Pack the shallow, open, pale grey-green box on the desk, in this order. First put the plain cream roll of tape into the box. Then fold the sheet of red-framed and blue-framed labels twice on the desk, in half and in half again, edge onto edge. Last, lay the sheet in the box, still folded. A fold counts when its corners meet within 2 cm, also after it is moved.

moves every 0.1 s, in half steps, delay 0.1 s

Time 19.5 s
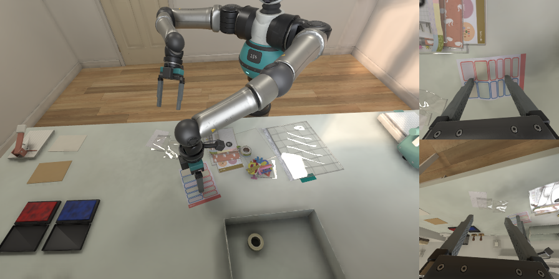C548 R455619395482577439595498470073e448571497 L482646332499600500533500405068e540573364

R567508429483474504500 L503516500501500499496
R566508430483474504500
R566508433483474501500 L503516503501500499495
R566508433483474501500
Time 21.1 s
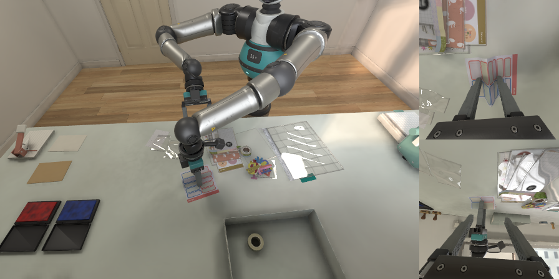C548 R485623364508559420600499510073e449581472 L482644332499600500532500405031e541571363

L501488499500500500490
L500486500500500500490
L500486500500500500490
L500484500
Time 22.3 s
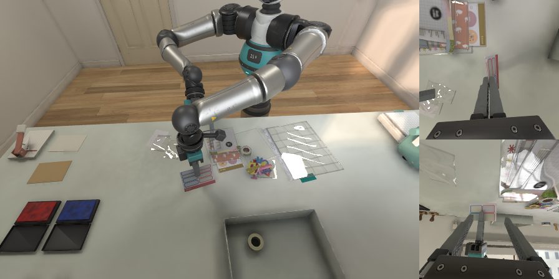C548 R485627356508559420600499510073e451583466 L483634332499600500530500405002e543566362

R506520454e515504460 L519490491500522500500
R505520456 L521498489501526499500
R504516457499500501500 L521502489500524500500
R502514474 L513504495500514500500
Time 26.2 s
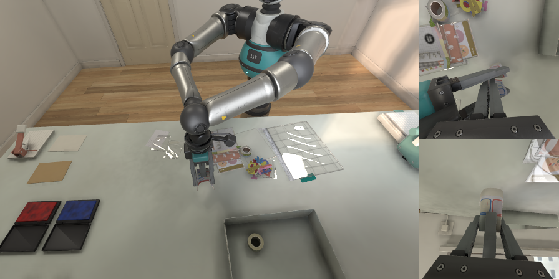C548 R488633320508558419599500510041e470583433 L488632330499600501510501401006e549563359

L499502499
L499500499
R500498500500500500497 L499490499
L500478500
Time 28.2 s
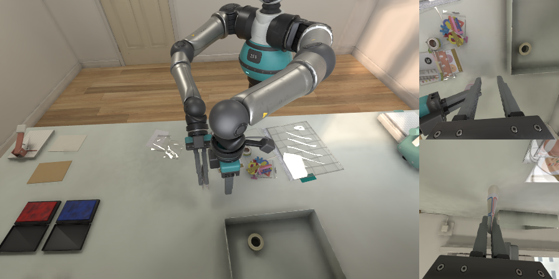C548 R488633321508559419599500510007e470583433 L505617312500600500510500400036e557558356

hold
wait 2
R500500500502518474505
R500500500505538447500
R500500500508550432495
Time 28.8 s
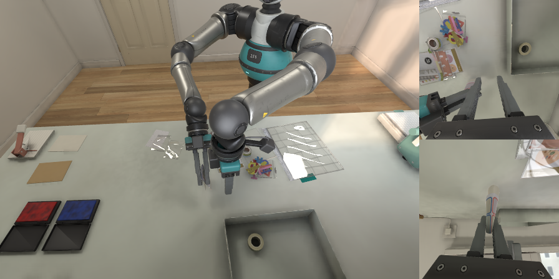C548 R488633320508558419600493505012e470584433 L506617312500600500510500401036e557558356

R500500500508554423500
R500500500507556420500
R499500499509556419500
R501498499509556422500
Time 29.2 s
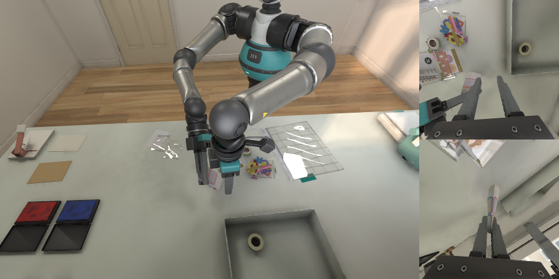C548 R488633321508558419568438462007e471591435 L505617312500600500510500401036e557558356

R500500500506552427500
R500500500506542440496
R500502497505532456500
R505508483502518477504
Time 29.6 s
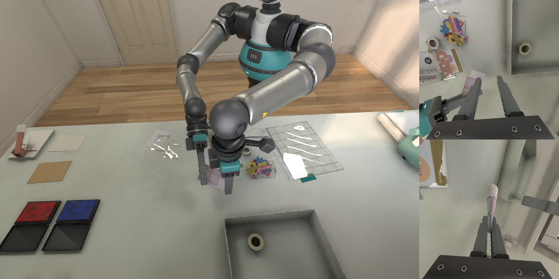C548 R488633321508559419514419443004e473597435 L505617312500600500510500401036e557558356

R513516471501506493504
R509512478
hold
R499500501
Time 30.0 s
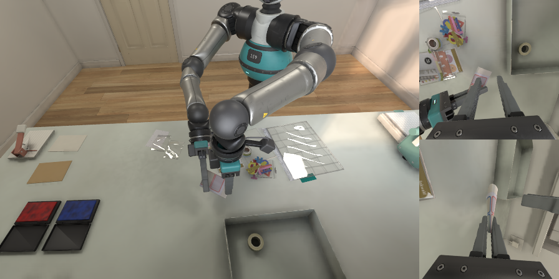C548 R490636316507559420506419441007e478598432 L506617312500600500510500401036e557558356

hold
R501502499
R505514486
R511530470500500500515
R512524475
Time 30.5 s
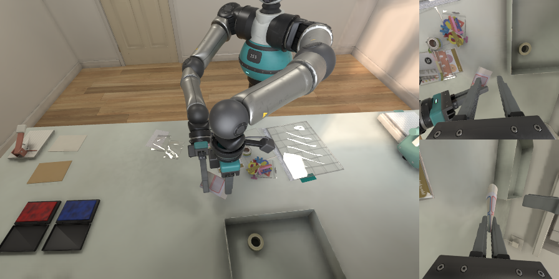C548 R490637315507559419506419441007e480598430 L505617312500600500510500401036e557558356

R505504488500500500527
R499490499
R500488500500500500521
R499484507
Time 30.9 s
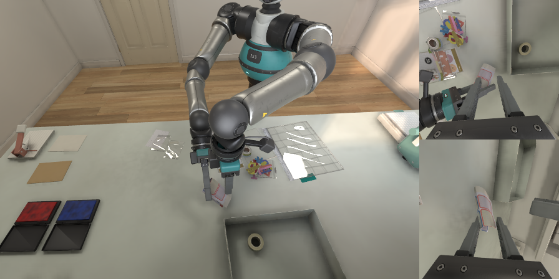C548 R492639312508559420506419441038e484597427 L505617312500600500510500401036e557558356

R498478517
R496474531
R497468545
R495464553
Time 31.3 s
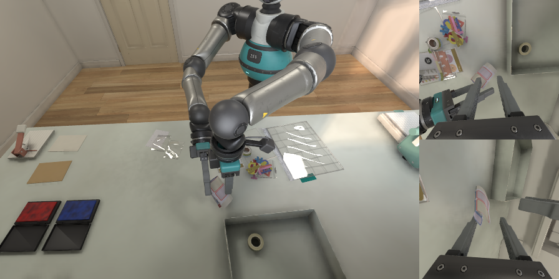C548 R491634316507559419506419441050e479597431 L505617312500600500510500400036e557558356

R496464555
R495464565
R493464580
R491464587
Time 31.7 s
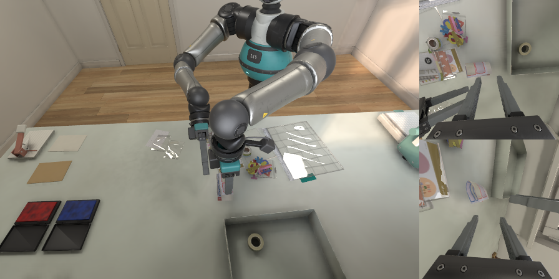C548 R490626328507559419506419442050e468597441 L506617312500600500510500401036e557558356

R493466591501498499500
R493466591
R492468592
R493472580
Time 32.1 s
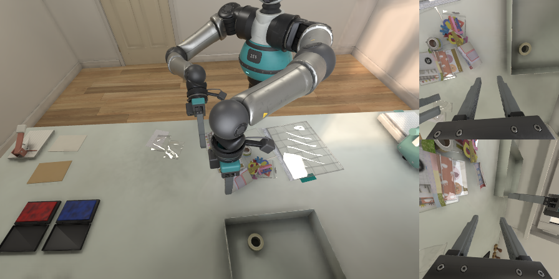C548 R488618348507559419505419442050e458596457 L506617312500600500510500401036e557558356

R495476563
R499486537
hold
hold
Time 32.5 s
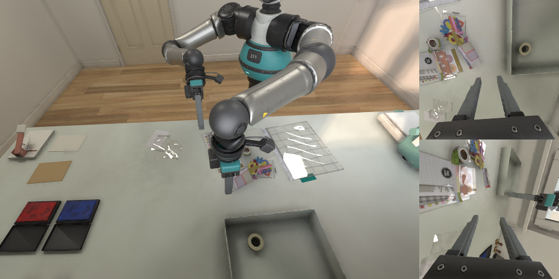C548 R487613362508559419505419442050e453594468 L506617312500600500510500401036e557558356

hold
L504504504500510500500
L508508510500520500500
L512510514500528500500
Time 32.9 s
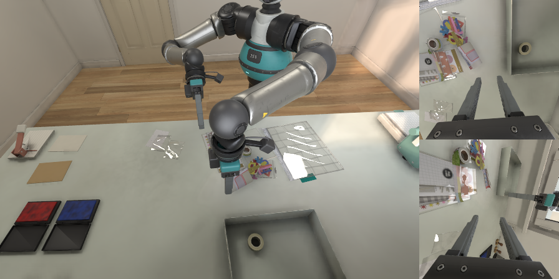C548 R487613362508559419505419441050e453594468 L506617313500600500509500400036e558558356

L515512516500534500500
L515516516500538500500
L515516516501538501500
L516516518501538501500
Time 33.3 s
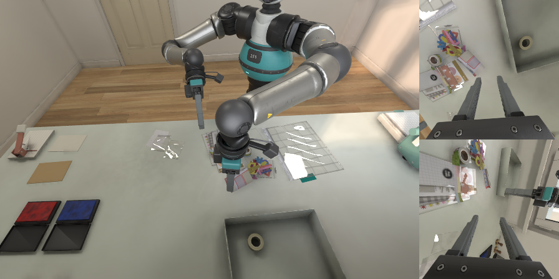C548 R487613362508559420505419441050e453594468 L509620316500600500482500402036e565557353

L516516518500536500500
L514514518501536499500e521496498
L514514518501538499500
L515514516500538500500
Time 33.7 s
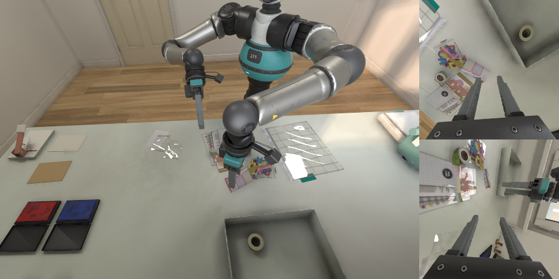C548 R487613362508559420505419441050e453594468 L512624320500600500455500411036e571558352

L518514516500536500500
L516514518501536501500
L514516518501538501500
L515518516500538500500
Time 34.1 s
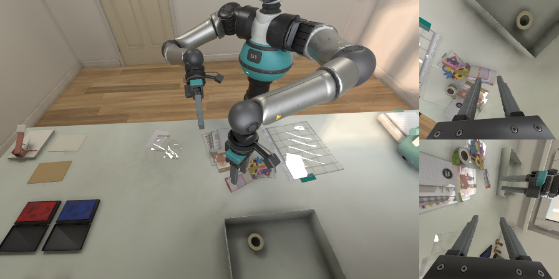C548 R487613362508559420505419441050e453594468 L515627324500600500432500427036e577559351

L515520516500536500500
L512532514500526500500
L506544511501518499500e503508500
L499544510e494508500
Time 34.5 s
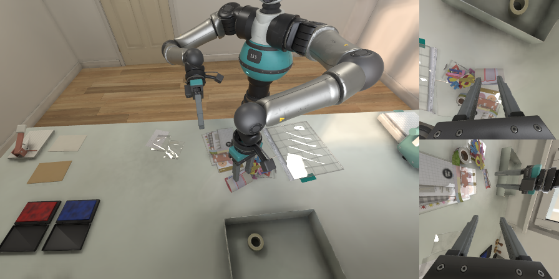C548 R487613362508559420505419441050e453594468 L518632327500600500415500447036e581561350

L493536510500502500500
L493532505
R500500500 L490526499
L481514491
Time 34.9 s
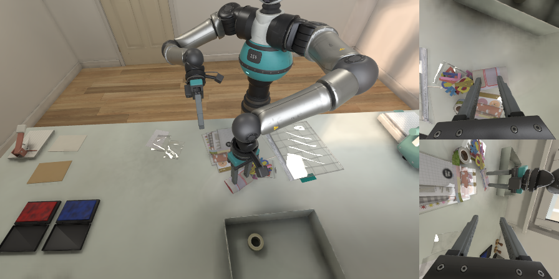C548 R487613362508559420505419441050e453594468 L518640329500600500413500450036e579563350

L471504484
L468502482
L472502483
L482502490
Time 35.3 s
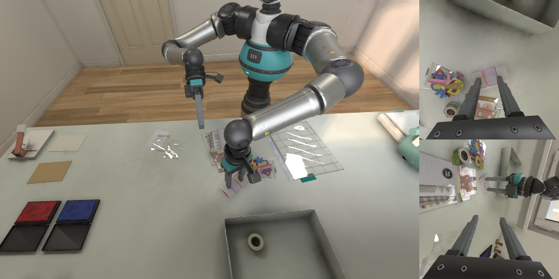C548 R487613362508559419505419441050e453594468 L512642326500600500413501450036e572566351

hold
hold
L500500500
L500498500
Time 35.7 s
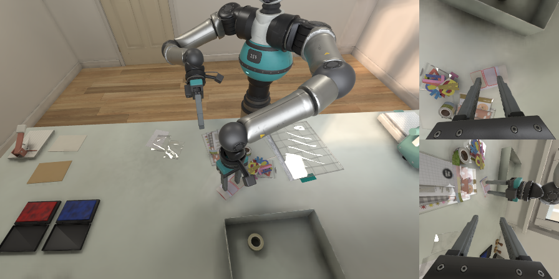C548 R487613362508559420505419441050e453594468 L510643325500600500413500450036e570566351

L501488499500494500500
L504478496500486500500
L505486494500478500500
L507504493500474500500
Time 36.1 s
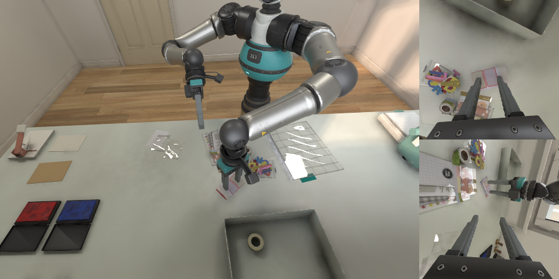C548 R487613362508559420505419441050e453594468 L511639324500600500417500444036e570565351

L505518494500482500500
L501524499
L500526500
L500522500
